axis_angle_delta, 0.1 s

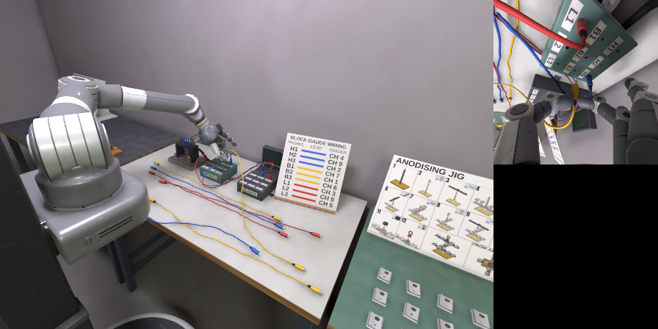R 698 159 116, 37 -42 -83, 82 57 8, 5, tips 0 -16 159, 30 96 176, 0 12 161, -30 95 176. Camera -100 -551 667, 70 52 -49, 61 -79 4

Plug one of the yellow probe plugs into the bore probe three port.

position: 0.0 0.0 -1.5; rotation: -0.07 -0.86 0.50 0.5; gripper: 0.0; thumb: 0.0 1.2 -0.7; index: 0.0 0.0 0.0; middle: 0.0 -1.9 -1.2; ring: 0.0 -0.1 0.0
